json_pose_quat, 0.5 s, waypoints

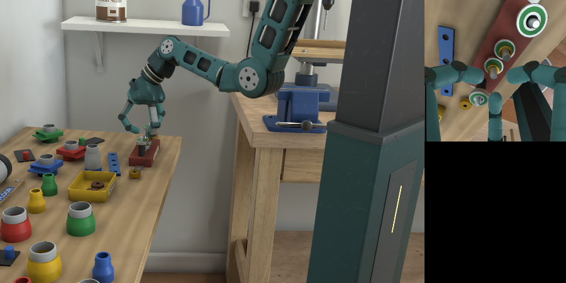R 496 81 70, 1 0 -100, -74 -67 -1, 32, tips 0 -24 136, 21 12 136, -21 12 136. Base. Camera -500 880 501, 65 -69 -33, -72 -70 6
{"arm": {"position": [0.496, 0.081, 0.070], "rotation": [0.003, -0.913, 0.408, -0.002], "gripper": 0.032, "thumb": [0.000, -0.024, 0.136], "index": [0.021, 0.012, 0.136], "middle": [-0.021, 0.012, 0.136]}, "base": [0.000, 0.000, 0.000]}

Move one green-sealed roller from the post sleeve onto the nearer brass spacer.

{"arm": {"position": [0.466, 0.113, 0.081], "rotation": [0.000, -0.920, 0.391, 0.000], "gripper": 0.042, "thumb": [0.000, -0.029, 0.136], "index": [0.025, 0.015, 0.136], "middle": [-0.026, 0.015, 0.136]}}
